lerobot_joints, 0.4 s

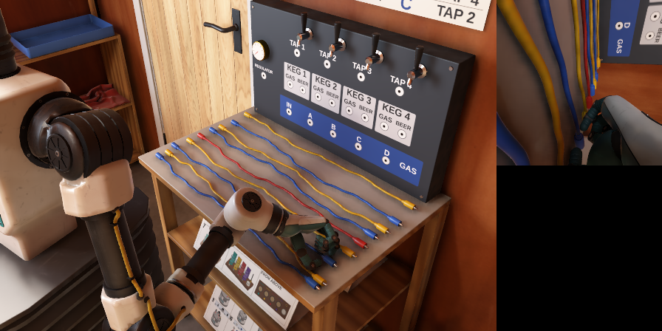R joints -11 15 113 -42 -71 11, 350 -441 5, -15 -75 -65, 97 -25 6, 15, tips 17 26 106, 17 67 108, 6 43 74, -10 40 66, -22 39 60. Torso joints 287. Base. Camera -286 -721 754, 65 49 -58, 58 -81 -4
{"j1.pos": -11.0, "j2.pos": 14.9, "j3.pos": 113.3, "j4.pos": -42.2, "j5.pos": -71.1, "j6.pos": 10.9, "grip.pos": 15, "thumb_x.pos": 17.2, "thumb_y.pos": 25.8, "thumb_z.pos": 106.3, "index_x.pos": 17.3, "index_y.pos": 67.5, "index_z.pos": 107.6, "middle_x.pos": 6.3, "middle_y.pos": 43.4, "middle_z.pos": 73.9, "ring_x.pos": -10.1, "ring_y.pos": 40.3, "ring_z.pos": 65.9, "little_x.pos": -21.6, "little_y.pos": 38.9, "little_z.pos": 59.6, "t1.pos": 286.8, "forward.pos": 0.0, "left.pos": 0.0, "turn_left.pos": 0.0}

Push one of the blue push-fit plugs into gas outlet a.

{"j1.pos": -9.4, "j2.pos": 14.6, "j3.pos": 111.3, "j4.pos": -42.6, "j5.pos": -72.6, "j6.pos": 6.9, "grip.pos": 14, "thumb_x.pos": 18.2, "thumb_y.pos": 26.8, "thumb_z.pos": 106.3, "index_x.pos": 16.7, "index_y.pos": 67.5, "index_z.pos": 107.7, "middle_x.pos": 6.2, "middle_y.pos": 43.5, "middle_z.pos": 73.8, "ring_x.pos": -10.1, "ring_y.pos": 40.3, "ring_z.pos": 66.0, "little_x.pos": -21.4, "little_y.pos": 38.9, "little_z.pos": 59.6, "t1.pos": 286.8, "forward.pos": -0.1, "left.pos": 0.0, "turn_left.pos": 0.0}
